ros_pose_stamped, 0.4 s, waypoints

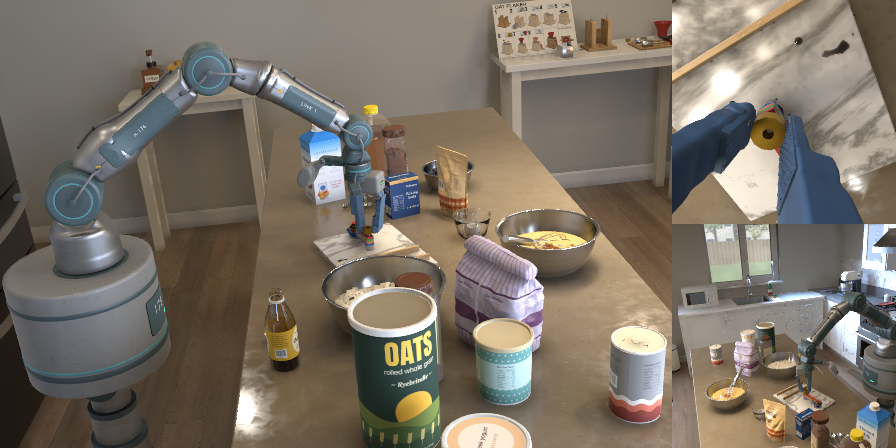R 676 128 71, 0 0 -100, -89 45 0, 25. Base. Camera 620 -1702 853, -1 92 -39, 99 -4 -10
pose: {position: {x: 0.6765, y: 0.1280, z: 0.0707}, orientation: {x: 0.524, y: -0.851, z: 0.001, w: 0.000}}
gripper: {position: 0.0248}
base: {forward: 0.0000, left: 0.0000, turn_left: 0.000}

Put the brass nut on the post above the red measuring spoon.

pose: {position: {x: 0.6848, y: 0.1345, z: 0.0701}, orientation: {x: 0.103, y: -0.995, z: 0.000, w: -0.005}}
gripper: {position: 0.0158}
base: {forward: -0.0001, left: 0.0000, turn_left: 0.000}
